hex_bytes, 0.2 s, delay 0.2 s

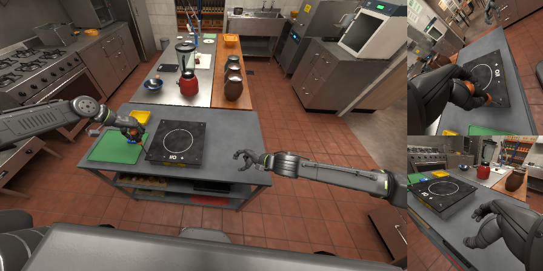R 152 546 276, -52 85 -7, -15 -1 99, 44, tips 12 11 104, 20 67 105, 5 68 105, -8 34 55, -18 33 50. L -292 463 361, -3 100 -2, -91 -3 -41, 23, tips 12 -20 104, 20 -54 105, 5 -59 105, -9 -36 47, -18 -35 43. Base. Head 6 52. Camera 719, 0 78 62, 100 0 0

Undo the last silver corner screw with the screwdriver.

8008008008008008007348008008008008008008008008008008008008008008007FF8077FE80A7FFC22E55800800800800800800800800800800800800800800800800800800800800
